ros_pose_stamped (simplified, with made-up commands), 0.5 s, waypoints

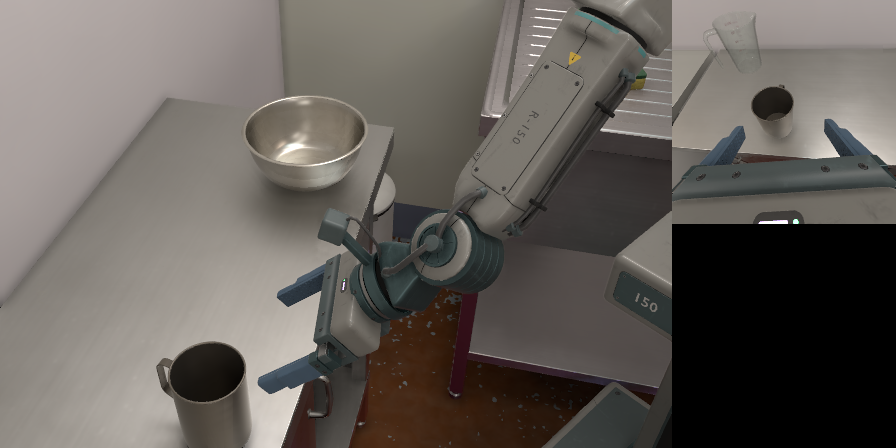R 642 -255 1053, 52 -58 -63, -74 -67 1, 110. Camera 950 191 1679, -50 -57 -66, -75 66 -1
pose: {position: {x: 0.6423, y: -0.2547, z: 1.0534}, orientation: {x: 0.827, y: -0.362, z: 0.392, w: 0.178}}
gripper: {position: 0.1100}

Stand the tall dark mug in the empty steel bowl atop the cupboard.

pose: {position: {x: 0.6699, y: -0.2588, z: 1.0387}, orientation: {x: 0.840, y: -0.344, z: 0.391, w: 0.156}}
